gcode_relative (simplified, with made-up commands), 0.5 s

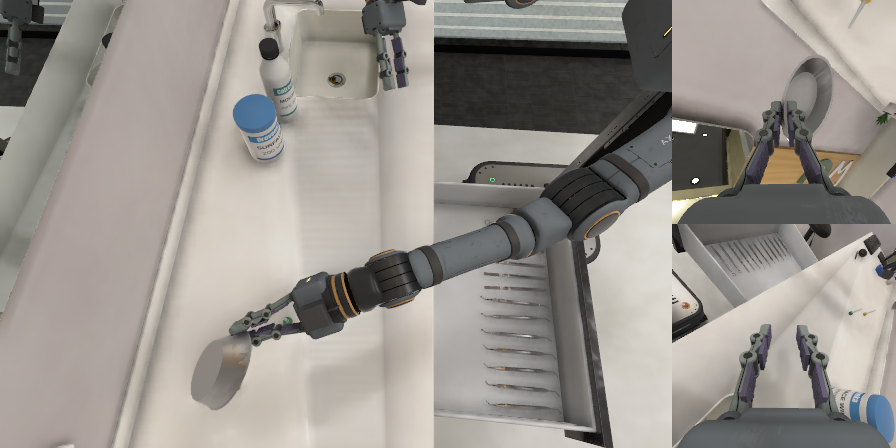R 590 75 995, -26 76 -59, 63 60 49, 34. L 795 612 1063, 90 36 -25, -44 76 -48, 7. Camera 630 663 1653, 8 -36 -93, -99 -9 -5

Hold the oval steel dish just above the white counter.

T1 G91 G1 X0.0 Y-0.1 Z-0.5
T2 G91 G1 X-0.1 Y-0.3 Z-45.4 A0.0 B0.0 C0.0 S0.0
